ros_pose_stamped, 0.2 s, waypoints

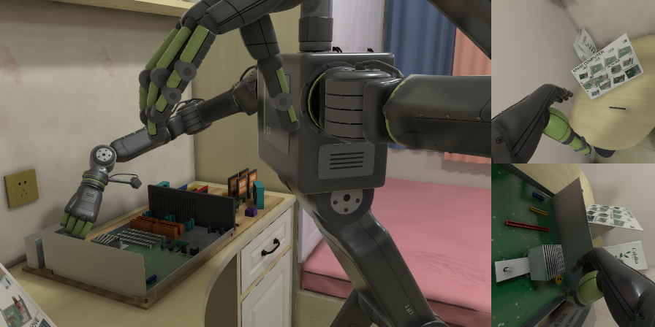R 528 -269 77, 41 0 -91, 1 100 0, 21, tips 15 22 124, 15 72 126, 7 43 74, -10 40 66, -22 39 59. L 284 429 474, 0 -2 -100, -100 0 0, 96, tips 15 12 123, 21 -106 124, 4 -106 125, -13 -107 122, -28 -104 102. Base. Camera 356 795 531, -23 -94 -25, -97 24 -1
right_pose: {position: {x: 0.5282, y: -0.2692, z: 0.0772}, orientation: {x: 0.006, y: 0.978, z: -0.001, w: 0.210}}
right_gripper: {position: 0.0211}
right_thumb: {thumb_x: 0.0148, thumb_y: 0.0217, thumb_z: 0.1242}
right_index: {index_x: 0.0152, index_y: 0.0724, index_z: 0.1256}
right_middle: {middle_x: 0.0066, middle_y: 0.0433, middle_z: 0.0744}
right_ring: {ring_x: -0.0099, ring_y: 0.0402, ring_z: 0.0659}
right_little: {little_x: -0.0216, little_y: 0.0390, little_z: 0.0594}
left_pose: {position: {x: 0.2842, y: 0.4288, z: 0.4735}, orientation: {x: 0.708, y: -0.706, z: 0.006, w: 0.005}}
left_gripper: {position: 0.0960}
left_thumb: {thumb_x: 0.0151, thumb_y: 0.0120, thumb_z: 0.1231}
left_index: {index_x: 0.0211, index_y: -0.1057, index_z: 0.1242}
left_middle: {middle_x: 0.0040, middle_y: -0.1062, middle_z: 0.1253}
left_ring: {ring_x: -0.0125, ring_y: -0.1069, ring_z: 0.1215}
left_little: {little_x: -0.0281, little_y: -0.1044, little_z: 0.1022}
base: {forward: 0.0000, left: 0.0000, turn_left: 0.000}

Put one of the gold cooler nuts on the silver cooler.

right_pose: {position: {x: 0.5269, y: -0.2694, z: 0.0628}, orientation: {x: 0.006, y: 0.977, z: -0.001, w: 0.213}}
right_gripper: {position: 0.0215}
right_thumb: {thumb_x: 0.0149, thumb_y: 0.0223, thumb_z: 0.1242}
right_index: {index_x: 0.0151, index_y: 0.0722, index_z: 0.1256}
right_middle: {middle_x: 0.0065, middle_y: 0.0433, middle_z: 0.0736}
right_ring: {ring_x: -0.0099, ring_y: 0.0405, ring_z: 0.0655}
right_little: {little_x: -0.0211, little_y: 0.0392, little_z: 0.0589}
left_pose: {position: {x: 0.2844, y: 0.4286, z: 0.4735}, orientation: {x: 0.708, y: -0.706, z: 0.007, w: 0.005}}
base: {forward: -0.0002, left: 0.0000, turn_left: 0.000}
